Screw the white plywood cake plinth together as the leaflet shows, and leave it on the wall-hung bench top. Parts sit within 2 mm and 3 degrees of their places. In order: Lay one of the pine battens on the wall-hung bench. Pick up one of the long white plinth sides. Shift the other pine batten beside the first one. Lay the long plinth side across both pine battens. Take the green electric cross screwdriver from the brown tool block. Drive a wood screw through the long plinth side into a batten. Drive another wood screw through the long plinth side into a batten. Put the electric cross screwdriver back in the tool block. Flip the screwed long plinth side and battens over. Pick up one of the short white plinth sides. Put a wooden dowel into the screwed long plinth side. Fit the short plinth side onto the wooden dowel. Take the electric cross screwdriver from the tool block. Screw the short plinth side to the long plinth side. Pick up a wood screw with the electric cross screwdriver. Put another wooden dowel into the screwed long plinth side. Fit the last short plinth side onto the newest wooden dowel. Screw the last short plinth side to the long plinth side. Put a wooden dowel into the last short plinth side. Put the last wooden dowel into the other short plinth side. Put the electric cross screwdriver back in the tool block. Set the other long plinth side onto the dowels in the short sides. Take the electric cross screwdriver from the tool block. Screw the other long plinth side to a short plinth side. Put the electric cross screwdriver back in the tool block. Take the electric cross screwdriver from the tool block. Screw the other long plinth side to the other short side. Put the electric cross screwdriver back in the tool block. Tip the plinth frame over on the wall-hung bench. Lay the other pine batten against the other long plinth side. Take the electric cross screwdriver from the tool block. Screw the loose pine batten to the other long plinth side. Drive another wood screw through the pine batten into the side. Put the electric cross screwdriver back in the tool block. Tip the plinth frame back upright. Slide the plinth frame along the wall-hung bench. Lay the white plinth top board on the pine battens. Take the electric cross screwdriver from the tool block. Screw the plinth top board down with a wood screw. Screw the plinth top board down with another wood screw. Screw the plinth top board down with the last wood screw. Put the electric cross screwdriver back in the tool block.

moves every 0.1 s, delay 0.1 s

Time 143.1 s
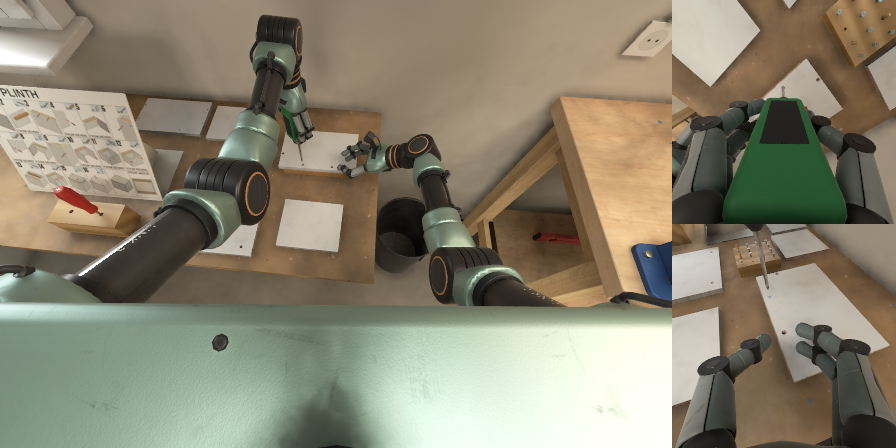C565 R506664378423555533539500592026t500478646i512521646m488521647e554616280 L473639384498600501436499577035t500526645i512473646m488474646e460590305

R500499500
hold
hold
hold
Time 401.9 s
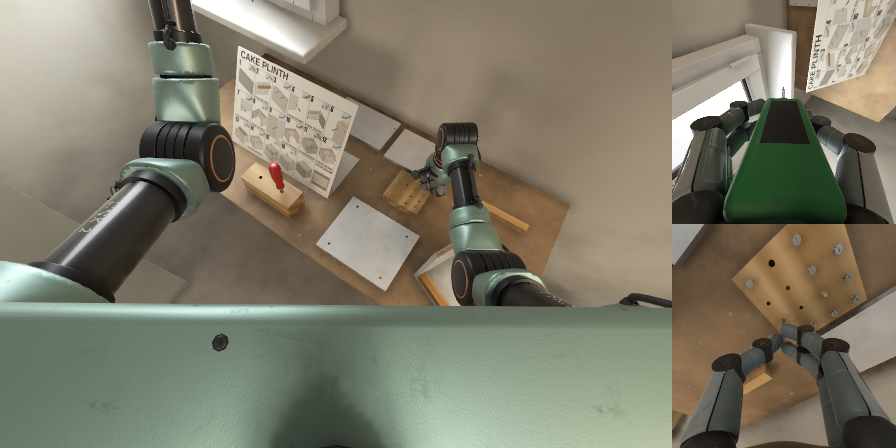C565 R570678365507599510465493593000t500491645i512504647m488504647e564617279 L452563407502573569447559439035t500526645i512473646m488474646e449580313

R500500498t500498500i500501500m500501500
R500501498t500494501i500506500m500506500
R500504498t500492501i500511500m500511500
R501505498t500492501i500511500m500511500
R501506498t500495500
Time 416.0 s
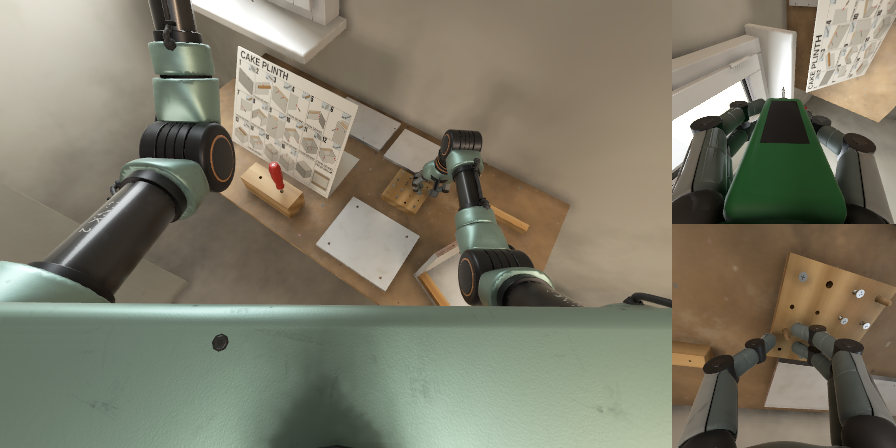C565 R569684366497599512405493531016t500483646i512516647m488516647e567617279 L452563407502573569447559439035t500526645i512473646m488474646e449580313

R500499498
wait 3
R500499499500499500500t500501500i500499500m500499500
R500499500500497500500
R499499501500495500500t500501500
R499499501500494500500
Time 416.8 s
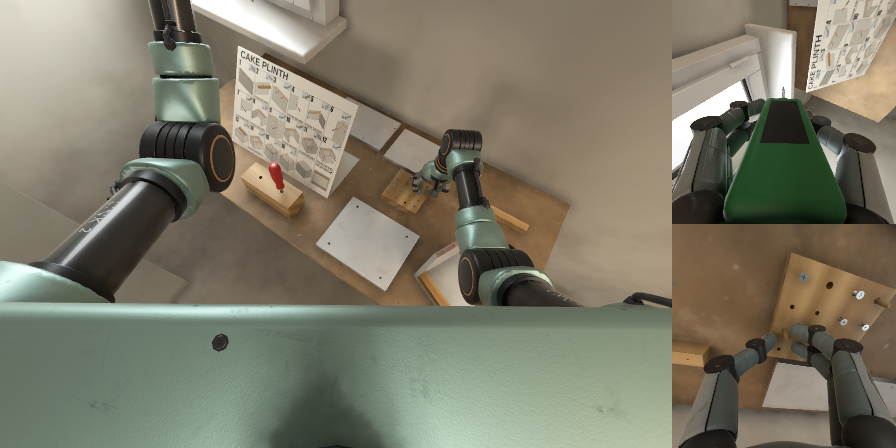C565 R569684366497599511404493528015t500483646i512515647m488515647e567617280 L452563407502573569447559439035t500526645i512473646m488474646e449580313

R499499501500493500500
R499499502500493500500
R499499501500493500500
R499499501501495500500
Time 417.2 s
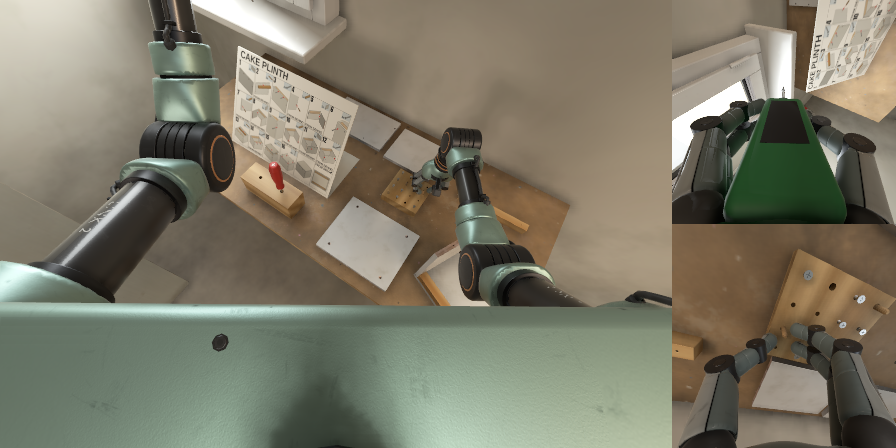C565 R568684367495599511402494517014t500484646i512515647m488515647e567615282 L452563407502573569447559439035t500526645i512473646m488474646e449580313

R499500500501497500500
R499501499500499500500 Lt500458477m500537482
hold
hold
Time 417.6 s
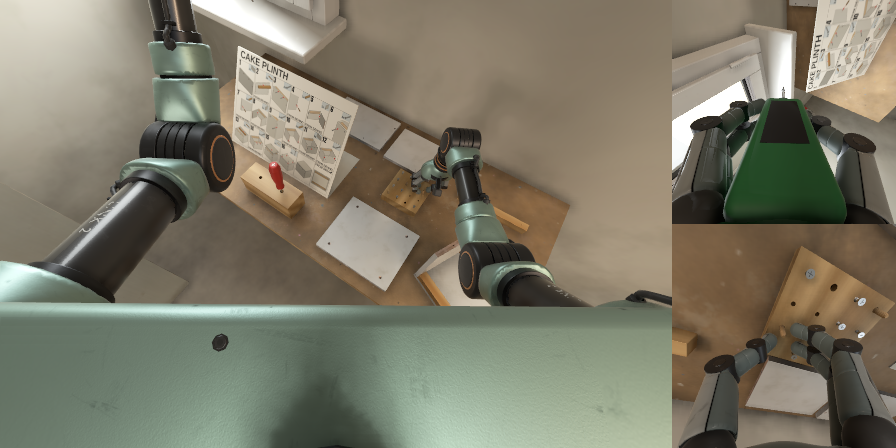C565 R568685368495599511401493514014t500484646i512515647m488515647e566615282 L452563407502573569447559439035t500526645i512473646m488474646e449580313

hold
hold
hold
hold
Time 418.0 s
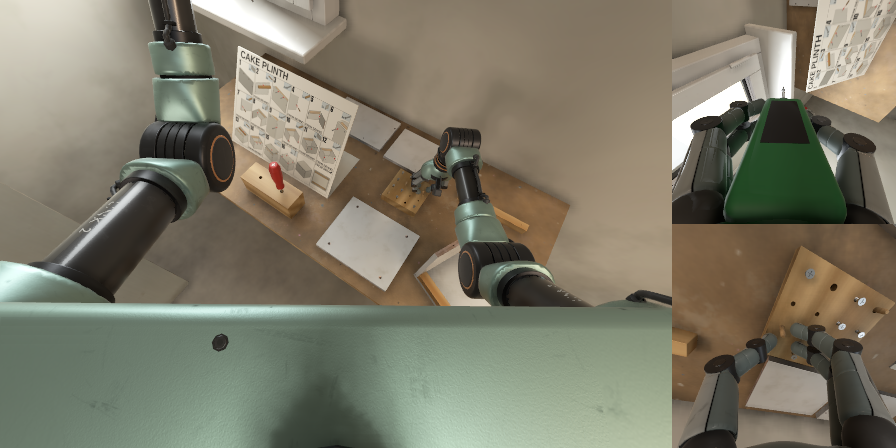C565 R568685368495599511401493514014t500484646i512515647m488515647e567615282 L452563407502573569447559439035t500526645i512474646m488474646e449580313

hold
hold
R500499499499500500500
R500499499498500499500
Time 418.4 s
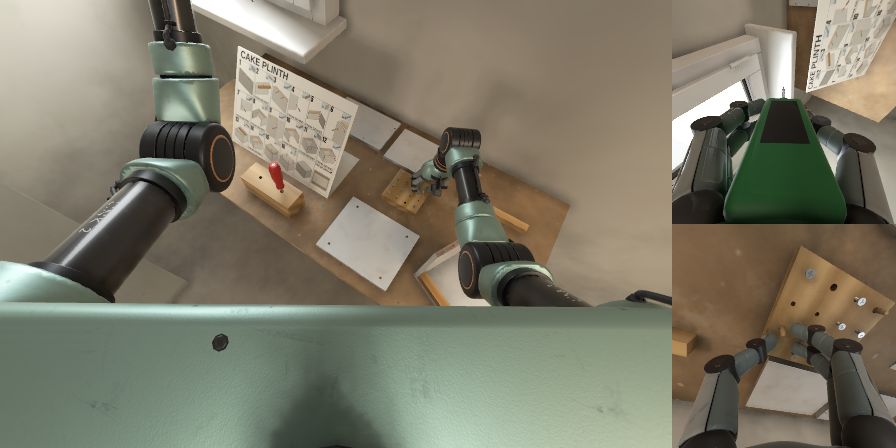C565 R568685368495599511401494514014t500484646i512515647m488515647e566615282 L452563407502573569447559439035t500526645i512474646m488474646e449580313

R500499499497500499500
R500499499497500498500
R500499499496500498500
R499499499496500498500
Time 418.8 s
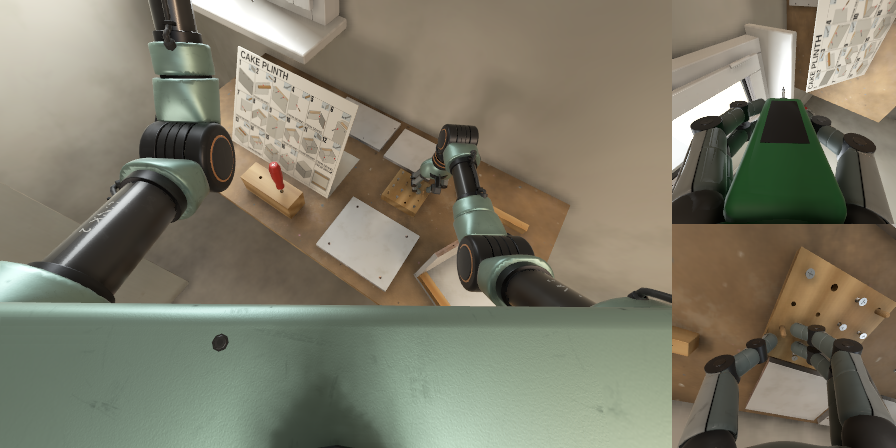C565 R568685368497600506401496515014t500484645i512515647m488515647e566613285 L452563407502573569447559439035t500526645i512474646m488474646e449580313

R499499500496500498500
hold
R500499499498500499500
hold
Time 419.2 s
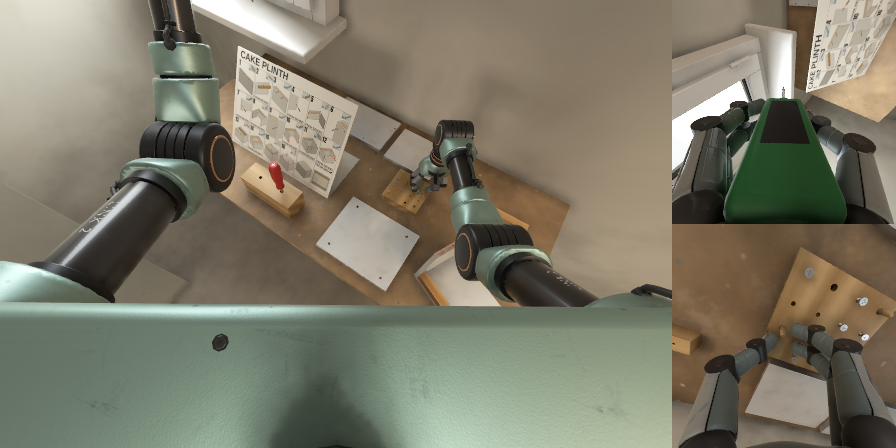C565 R568685368500600501401500515014t500484645i512515647m488515647e564610289 L452563407502573569447559439035t500526645i512474646m488474646e449580313

hold
hold
hold
hold
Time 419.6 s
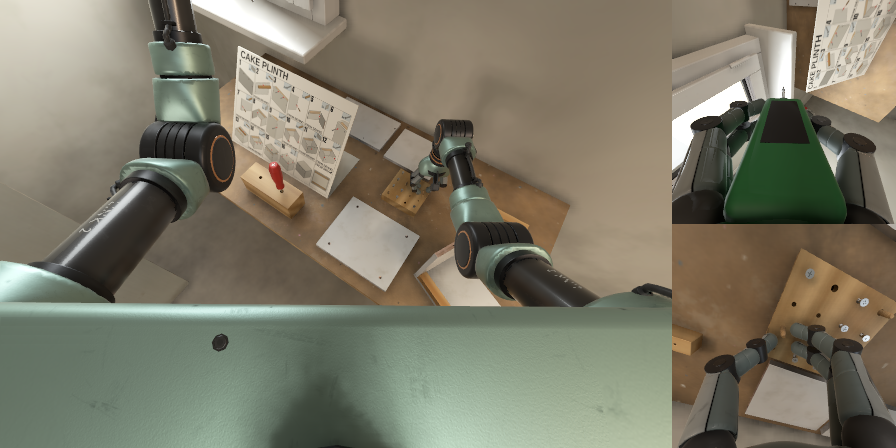C565 R568685368500600500401500515014t500484645i512515647m488515647e564610289 L452563407502573569447559439035t500526645i512474646m488474646e449580313

hold
hold
hold
hold
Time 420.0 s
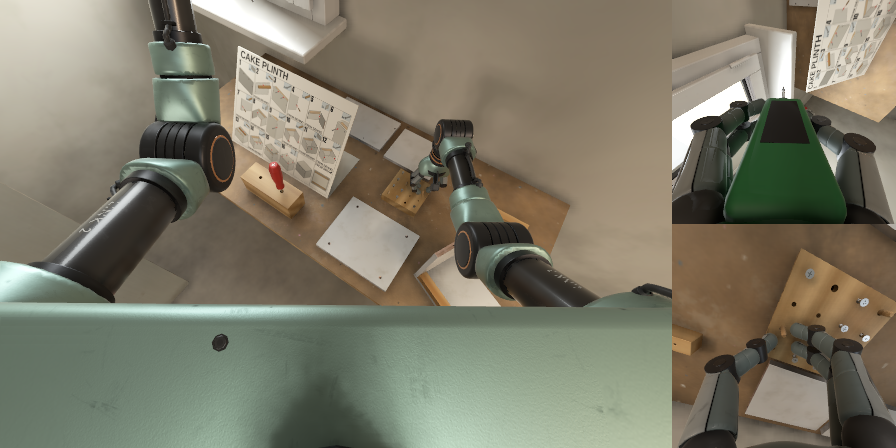C565 R568685368500600500401500515014t500484645i512515647m488515647e564610289 L452563407502573569447559439035t500526645i512474646m488474646e449580313

hold
hold
hold
hold
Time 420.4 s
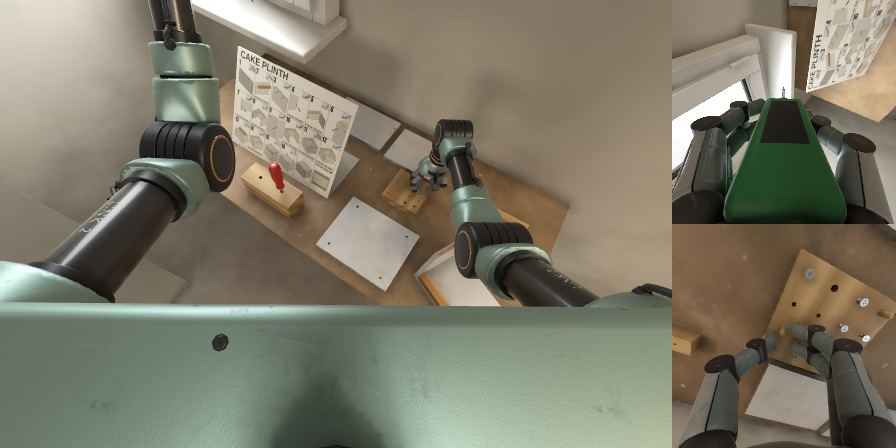C565 R568685368500600500401500515014t500484645i512515647m488515647e564610289 L452563407502573569447559439035t500526645i512474646m488474646e449580313

hold
hold
hold
Rt500499500
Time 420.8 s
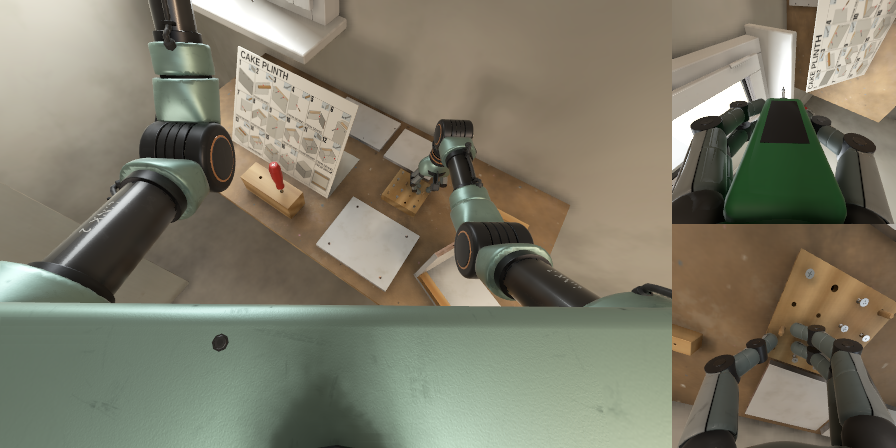C565 R568685368500600500401500515014t500484645i512515647m488515647e564610289 L452563407502573569447559439035t500526645i512474646m488474646e449580313

hold
hold
hold
hold
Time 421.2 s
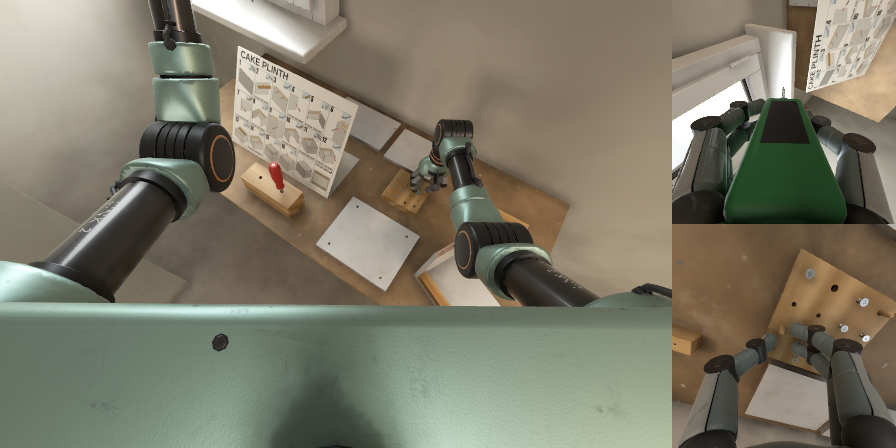C565 R568685368500600500401500515014t500483645i512515647m488515647e564610289 L452563407502573569447559439035t500526645i512474646m488474646e449580313

hold
hold
hold
Rt500505500i500495500m500495500
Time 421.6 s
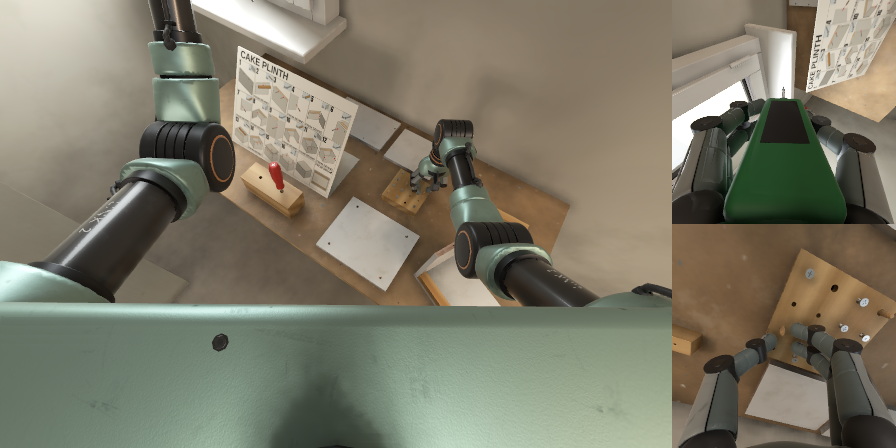C565 R568685368500600500401500515014t500483645i512515647m488515647e564610289 L452563407502573569447559439035t500526645i512474646m488474646e449580313

hold
Rt500505500i500495500m500495500
Rt500505500i500495500m500494500
Rt500505500i500495500m500495500
